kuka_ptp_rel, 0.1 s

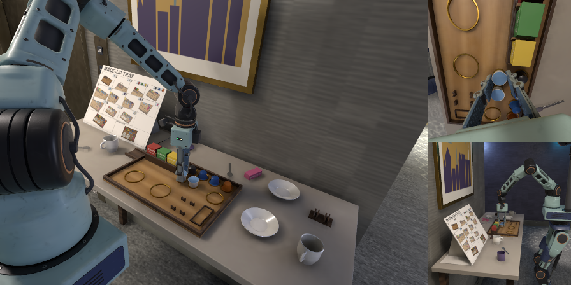R joints -52 54 -54 113 61 48 31, 470 74 42, 0 0 -100, 93 36 0, 36. Torso joints 410. Base. Camera -70 -339 521, 77 43 -46, 53 -84 10

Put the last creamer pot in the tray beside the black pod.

PTP_REL {A1 -0.12, A2 0.28, A3 -0.14, A4 -0.05, A5 0.31, A6 0.14, A7 2.11}
GRIP(32.5)
